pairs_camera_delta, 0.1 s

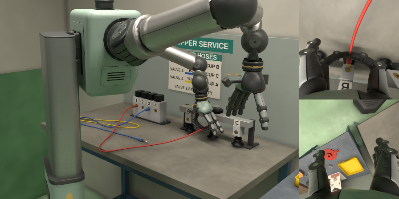R 303 55 1106, 0 97 25, -37 -24 90, 126, tips 0 -75 145, 23 74 147, 0 74 147, -23 74 147. L 260 144 1726, 11 97 21, -70 -7 71, 1, tips 0 12 129, 23 -77 145, 0 -7 132, -23 -86 142. Base. Camera 645, 0 -97 -25

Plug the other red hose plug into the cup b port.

R: position x=+1 y=+0 z=+1 rotation rx=-0.1 ry=+0.0 rz=+0.0 thumb thumb_x=+0 thumb_y=+0 thumb_z=+0 index index_x=+0 index_y=+0 index_z=+0 middle middle_x=+0 middle_y=+0 middle_z=+0 ring ring_x=+0 ring_y=+0 ring_z=+0 | L: position x=+13 y=-6 z=+11 rotation rx=+0.1 ry=-0.2 rz=-0.2 grip=-1 thumb thumb_x=+0 thumb_y=-14 thumb_z=-9 index index_x=+0 index_y=-1 index_z=+0 middle middle_x=+0 middle_y=+24 middle_z=-18 ring ring_x=+0 ring_y=-2 ring_z=-1
